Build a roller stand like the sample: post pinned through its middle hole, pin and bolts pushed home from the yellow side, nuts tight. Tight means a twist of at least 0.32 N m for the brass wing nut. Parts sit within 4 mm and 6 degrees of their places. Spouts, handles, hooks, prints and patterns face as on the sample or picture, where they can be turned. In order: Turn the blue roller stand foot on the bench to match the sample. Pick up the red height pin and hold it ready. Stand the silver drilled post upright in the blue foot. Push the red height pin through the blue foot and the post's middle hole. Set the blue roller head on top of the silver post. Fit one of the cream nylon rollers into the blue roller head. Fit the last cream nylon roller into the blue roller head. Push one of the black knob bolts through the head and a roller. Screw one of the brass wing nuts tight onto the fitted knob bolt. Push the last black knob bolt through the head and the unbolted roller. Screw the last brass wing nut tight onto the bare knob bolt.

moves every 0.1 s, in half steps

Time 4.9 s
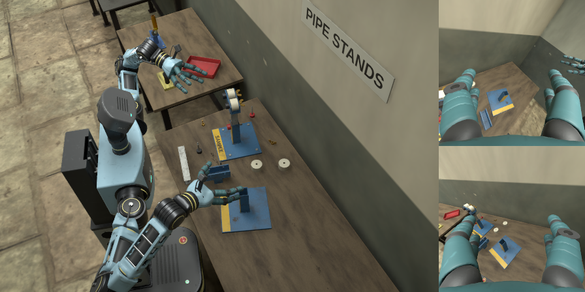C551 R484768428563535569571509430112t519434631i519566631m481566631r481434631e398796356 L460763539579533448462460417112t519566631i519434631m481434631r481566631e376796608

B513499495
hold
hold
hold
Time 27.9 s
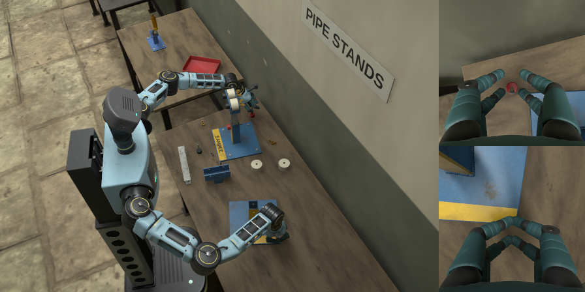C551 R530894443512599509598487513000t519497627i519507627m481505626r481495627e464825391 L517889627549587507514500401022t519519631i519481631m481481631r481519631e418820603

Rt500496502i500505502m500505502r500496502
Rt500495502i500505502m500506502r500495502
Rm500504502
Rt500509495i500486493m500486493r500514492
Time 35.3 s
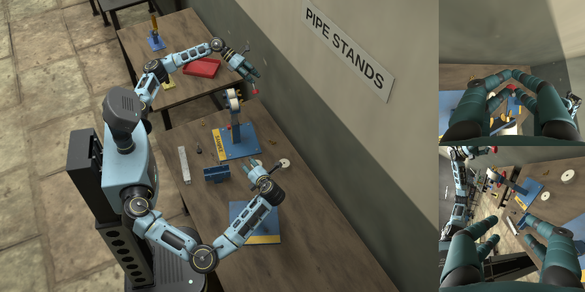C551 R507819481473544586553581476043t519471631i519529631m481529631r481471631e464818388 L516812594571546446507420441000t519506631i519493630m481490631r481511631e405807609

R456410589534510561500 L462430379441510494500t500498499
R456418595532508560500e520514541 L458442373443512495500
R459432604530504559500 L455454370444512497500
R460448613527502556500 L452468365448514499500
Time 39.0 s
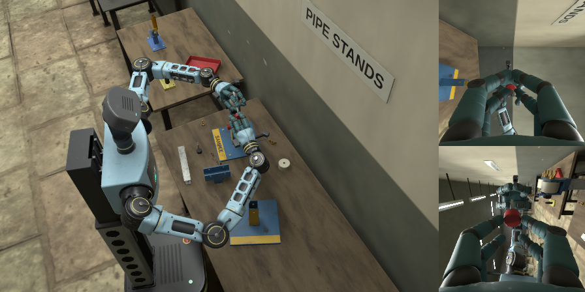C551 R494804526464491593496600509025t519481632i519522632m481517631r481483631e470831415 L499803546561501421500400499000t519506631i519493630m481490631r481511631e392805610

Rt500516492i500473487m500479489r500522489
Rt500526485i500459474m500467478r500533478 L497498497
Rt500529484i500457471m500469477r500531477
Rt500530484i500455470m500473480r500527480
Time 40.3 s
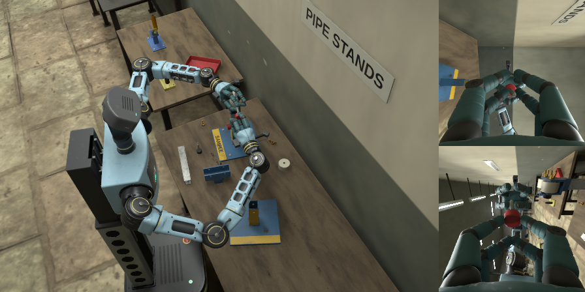C551 R494804526464491593496600509022t519482630i519520631m481505626r481495626e470831415 L499803545561501421500400499008t519512631i519488631m481487631r481514631e392804610

Lm500493500
Lt500503500m500496500
hold
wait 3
L497498508t500512500i500489500m500489500r500511500
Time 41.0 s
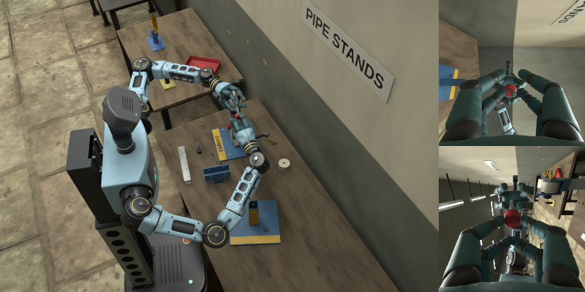C551 R494804526464491593496600509022t519482630i519520631m481505626r481495626e470831415 L499803546561501421500400499019t519517631i519482631m481482631r481518631e392804610

L495496520t500515500i500486500m500486500r500515500
L493494533
L492494542
L492494542
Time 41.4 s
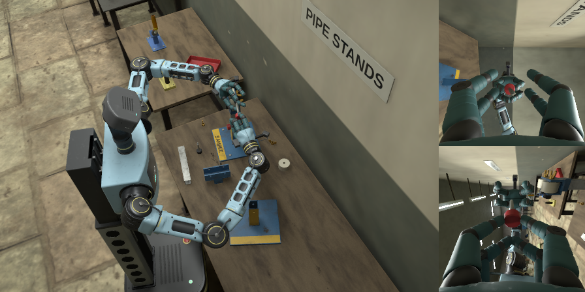C551 R494804526464491593496600509022t519482630i519520631m481505626r481495626e470831415 L499802551561501421500400499046t519532631i519469632m481469631r481531631e390803610

L493496533r500501500
L495498520
L497498508
hold
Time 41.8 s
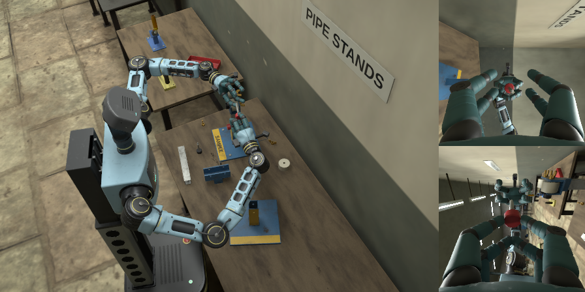C551 R494804526464491593496600509022t519482630i519520631m481505626r481495626e470831415 L498802555561500421500400499048t519532631i519468631m481468631r481532631e388802610

hold
hold
hold
B501495502
B502485507
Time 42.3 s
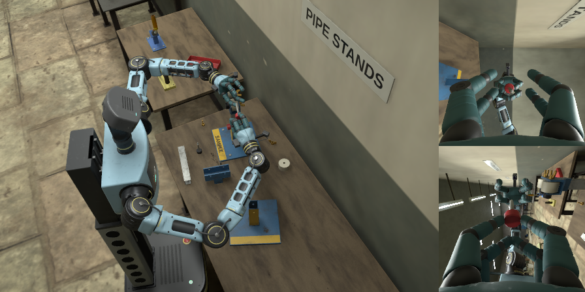C551 R494804526464491593496600508022t519482630i519520631m481505626r481495626e470831415 L498802555561500421500400500048t519532631i519468631m481468631r481532631e388802609

L498498493 B504474512
B505464516
B507455520
B508447524
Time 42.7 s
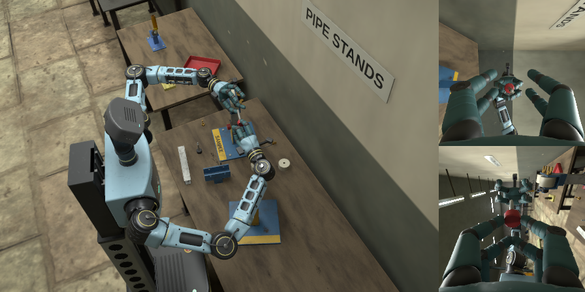C551 R497804514459491591496600508022t519482630i519520631m481505626r481495626e477831404 L499802544565501424500400499048t519532631i519468631m481468631r481532631e387802595

B509442527
B510438529
Rt500529485i500455469 B511435530
B511433531
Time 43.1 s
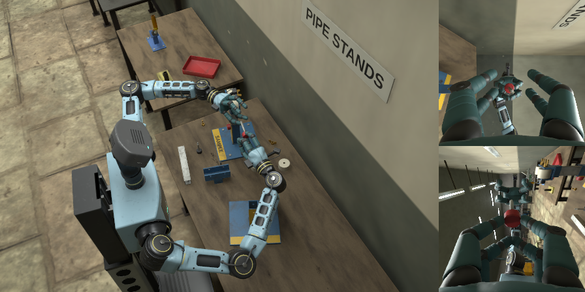C551 R502804498451491587495600508022t519482630i519520631m481505626r481495626e492831387 L501802528572500430500400499048t519532631i519468631m481468631r481532631e385802569

B510434531
B510437529
B509441527
B508447524
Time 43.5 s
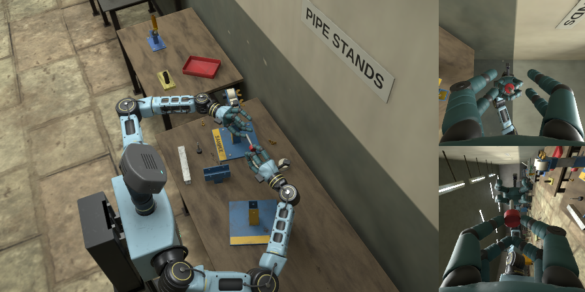C551 R508804482444491582494600508022t519482630i519520631m481505626r481495626e508831371 L505802512578501437500400499048t519532631i519468631m481468631r481532631e385802542

B507454521
B506463517
B504472513
B503483508
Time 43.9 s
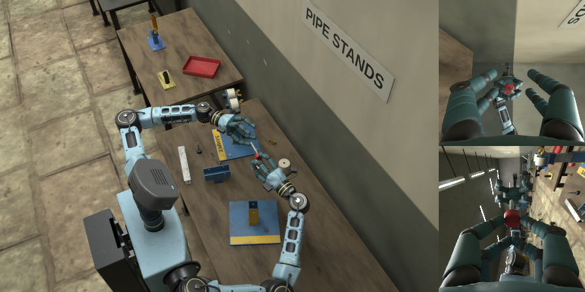C551 R512804473440490579494600507022t519482630i519520631m481505626r481495626e518831361 L508802503581501441500400499048t519532631i519468631m481468631r481532631e387802526

B501493504
hold
hold
hold
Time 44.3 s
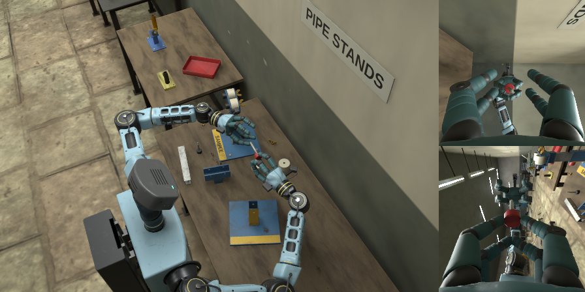C551 R511804474440491579494600507022t519482630i519520631m481505626r481495626e520831361 L507802504581500441500400500048t519532631i519468631m481468631r481532631e387802524

hold
hold
L497480508495500509500
L495460528486500521500
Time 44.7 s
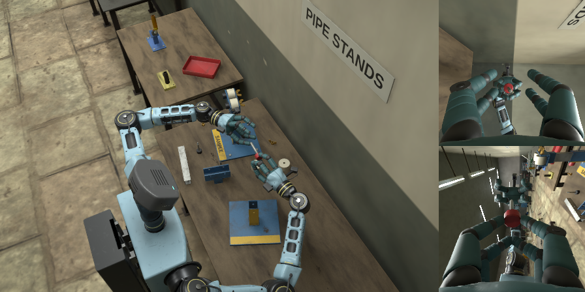C551 R512804473440491579494600507022t519482630i519520631m481505626r481495626e520831361 L507801504581502441503400501048t519532631i519468631m481468631r481532631e387802524

L485432554474500538500
L478416575463498553500
L462416597453494566500
L447428609448490575500
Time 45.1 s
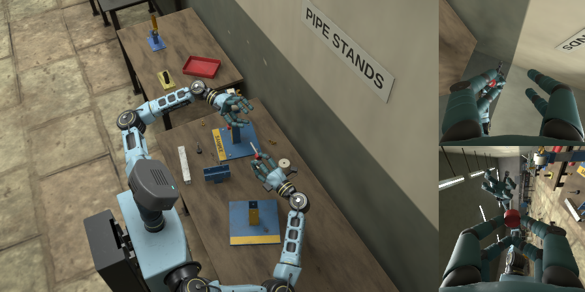C551 R512804474440491579494600507022t519482630i519520631m481505626r481495626e520831361 L503788518579514440533408522048t519532631i519468631m481468631r481532631e390803525

L431450613446486581500
L420472612445482585500
L414492606445476585500
L411510598447472585500
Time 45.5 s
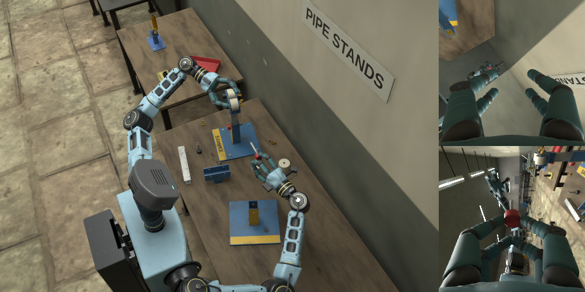C551 R512804474440491579494600507022t519482630i519520631m481505626r481495626e520831361 L490784537574532441565446553048t519532631i519468631m481468631r481532631e396803527

L410526587449468584500
Rt500528486i501455468 L410538581451464585500
L413550573454460583500
L415556566456458582500
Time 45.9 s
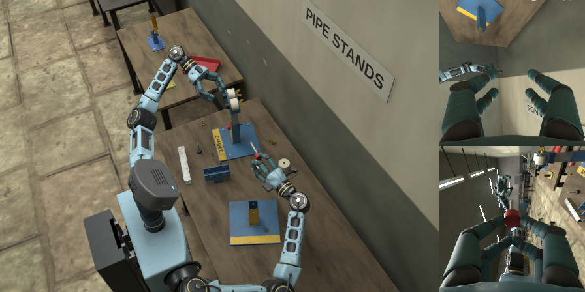C551 R512804474440491579494600507022t519482630i519520631m481505626r481495626e520831360 L474791552566550444565498576048t519532631i519468631m481468631r481532631e400802528

L422560553461458575500
L432560544465458568500
Re499502504 L436562539471456566500e488482498
L432570538470450568500e480478495
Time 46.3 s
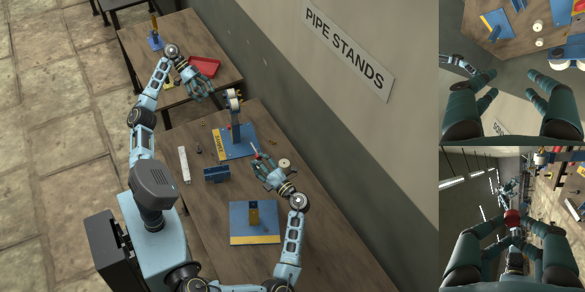C551 R512804474440491579494600507022t519482630i519520631m481505626r481495626e520831360 L463802561557564448536537586048t519532631i519468631m481468631r481532631e400800528

L427580538471444570500e475482493
L424592535472438573500
L428600530474434574500
L429606526477430572500
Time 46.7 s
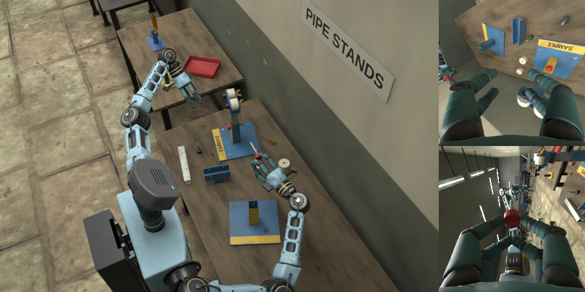C551 R512804474440491579494600507022t519482630i519520631m481505626r481495626e519831361 L450818568544577455484557581048t519532631i519468631m481468631r481532631e395799527

L433610521480426569500
L435614515485424567500
L438620508488422564500
L440626502491420561500
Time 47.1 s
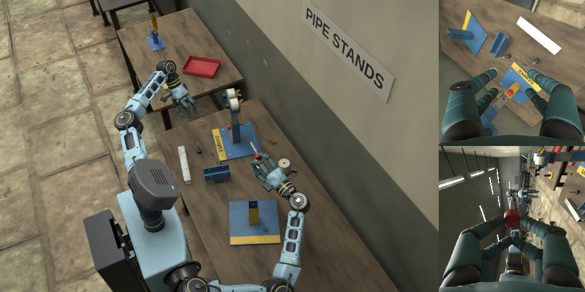C551 R512804474440491579494600507022t519482630i519520631m481505626r481495626e519831361 L439839571530588463431546555048t519532631i519468631m481468631r481532631e387802525

L442630497494420559500
L446634492498420554500e460512486
Re499504504 L450636487501422551500e465512484
L453638482505424546500e474510484
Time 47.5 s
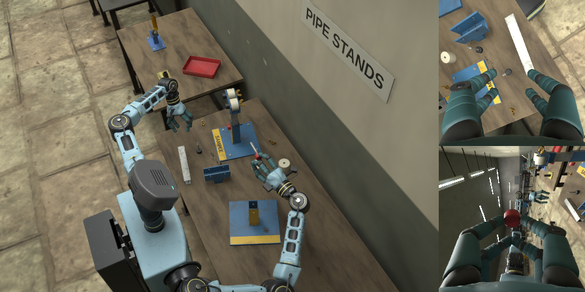C551 R512804474440491579494600507022t519482630i519520631m481505626r481495626e520831361 L430863570515595473403519514048t519532631i519468631m481468631r481532631e380804522

L461636478508432539500e482504491
L469628474508444530500e493504495
Ri501455467 L477610475507460522500e502506501
L488582479504476512500
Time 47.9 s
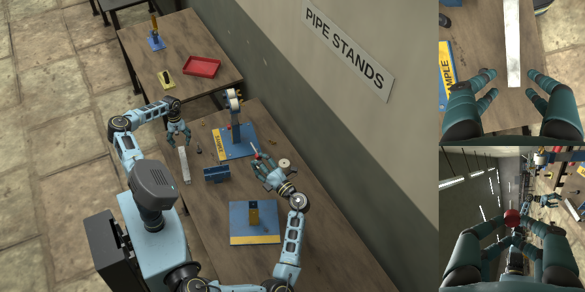C551 R512804474440491579494600507022t519482630i519520631m481505626r481495626e519831361 L424885567505598479401501483048t519532631i519468631m481468631r481532631e378805521

L495552485
L499524491
hold
L499500497
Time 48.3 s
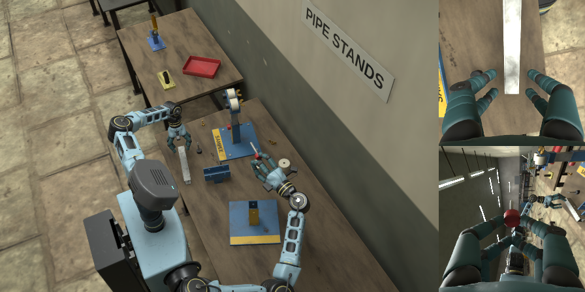C551 R512804474440491579494600507022t519482630i519520631m481505626r481495626e519831361 L424890566504598480402500480048t519532631i519468631m481468631r481532631e378805521

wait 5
L500496500
hold
hold
hold
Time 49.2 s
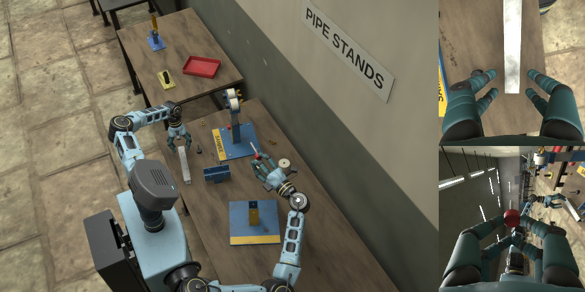C551 R512804474440491579494600507022t519482630i519520631m481505626r481495626e519831361 L424890566504598480402500480048t519532631i519468631m481468631r481532631e379805521

L499508496
L498518493
L499534491
L500544489
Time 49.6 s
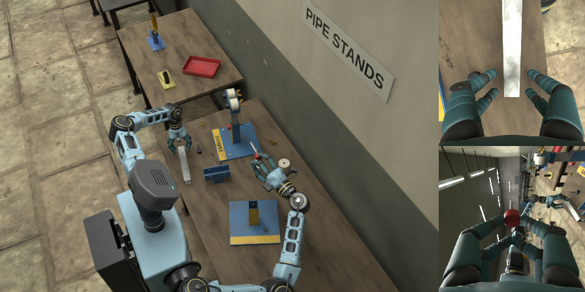C551 R512804474440491579494600507022t519482630i519520631m481505626r481495626e519831361 L424894565504598480402500480048t519532631i519468631m481468631r481532631e380806521

L500548487500498500500
L500544487
L501530490
Rt499528487i501455467 L500518494
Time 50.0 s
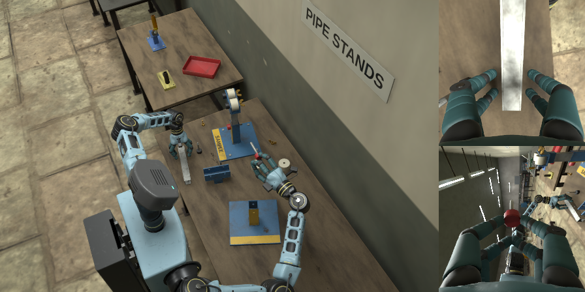C551 R512804474440491579494600507022t519482630i519520631m481505626r481495626e519831361 L425901564504598480402500480048t519532631i519468631m481468631r481532631e382807523

L499508496
hold
hold
hold
Lt500494500i500506500m500506500r500494500
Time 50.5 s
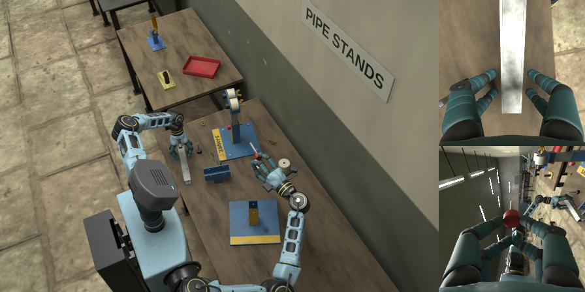C551 R512804474440491579494600507022t518481631i519519631m481505626r481495626e519831361 L425902564504598480402500480048t519532631i519468631m481468631r481532631e383807523

Lt500488500i500512500m500512500r500488500
Lt500488500m500512500r500488500
Lt500492498i500513497m500513497r500487497
Lt500483493i500527488m500527488r500473488
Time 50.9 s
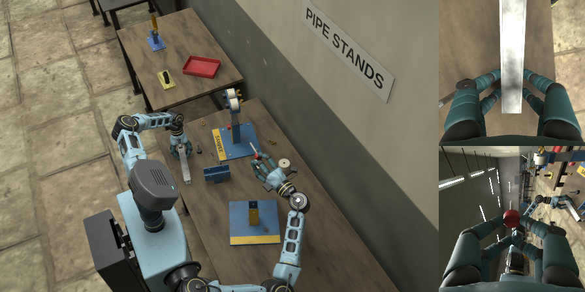C551 R512804474440491579494600507022t518481631i519519631m481505626r481495626e519831361 L425902564504598480402500480029t519522631i519478632m481477632r481522631e383807523

Lt500475488i500537479m500537479r500464480
Lt500477490i500534482m500534482r500466483
Li500534482m500534482r500467483
Li500535481m500535481r500466482
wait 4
L499494497
hold
hold
R498506489 L499484497
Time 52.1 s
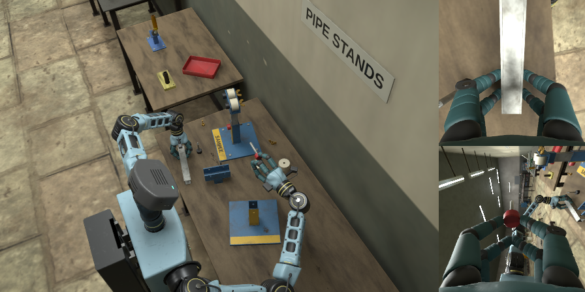C551 R512804474440491579494600507022t518481631i519519631m481505626r481495626e519831361 L425902564504598480402500480026t519521630i519479631m481479631r481521631e383807523

R495518479500502500500 L499470496500502500500
R494534464498506499500 L505440491499506497500
R491546452498508499500 L513414481496516492500
R491552446498508499500e488524437 L532392464493530483500
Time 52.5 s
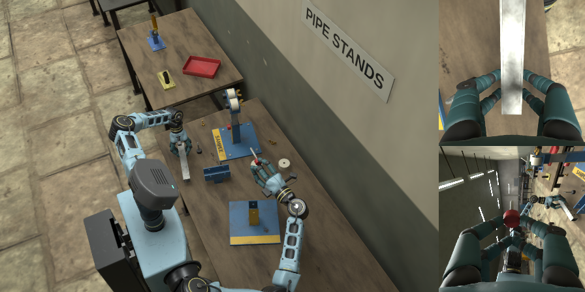C551 R511809469442492581494600506022t518481631i519519631m481505626r481495626e518835355 L425894563505598480401501483026t519521630i519479631m481479631r481521631e379805521

R490556444499508497500 L548380449490546475500e470494483
R490558444499508497500 L564384438488560468500e481500489
R490560444498508499500 L575392431487568466500e492504493
R491560446498510499500 L581400425488570462500e504502499
